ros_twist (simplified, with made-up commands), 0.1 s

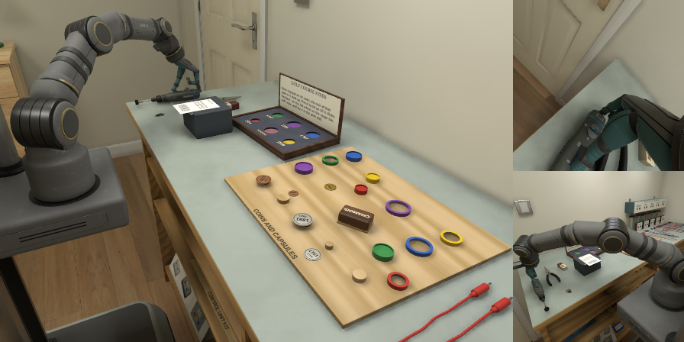R 481 426 37, -16 0 -99, 99 -1 -16, 58, tips 12 -10 103, 13 84 106, 5 37 62. Base. Camera 135 -854 456, 37 78 -50, 90 -43 0

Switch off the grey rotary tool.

twist: {linear: {x: 0.000, y: 0.000, z: 0.000}, angular: {x: 0.00, y: 0.00, z: 0.00}}
gripper: {position: 0.039}
thumb: {thumb_x: 0.000, thumb_y: 0.000, thumb_z: 0.000}
index: {index_x: 0.000, index_y: 0.000, index_z: 0.000}
middle: {middle_x: 0.000, middle_y: 0.000, middle_z: 0.000}
cmd_vel: {linear: {x: 0.000, y: 0.000}, angular: {z: 0.00}}
